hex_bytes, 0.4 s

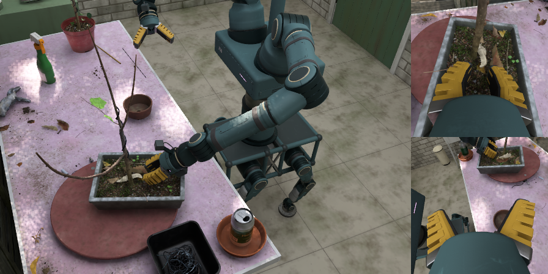R -175 794 1317, 24 54 -81, -96 3 -26, 87. L -162 964 853, -83 56 -1, 2 4 100, 30. Camera 1086, 1 69 72, 100 -1 0

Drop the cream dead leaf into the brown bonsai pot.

80080080080080080000A7FC7F78E27CB8D687EAE1
